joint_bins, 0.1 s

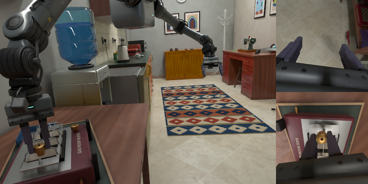R joints -22 95 -83 56 19 38 -37, 4 -834 143, 0 1 -100, -64 -77 -1, 27. L joints 44 55 -78 98 -33 9 -143, 443 139 140, 14 -73 -67, -99 -17 -3, 94. Torso joints 529. Base. Camera 404 -1167 378, -33 91 -25, 94 32 -8

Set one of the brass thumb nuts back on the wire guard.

128 127 128 126 128 129 128 48 128 128 128 128 128 128 128 255 128 128 128 128
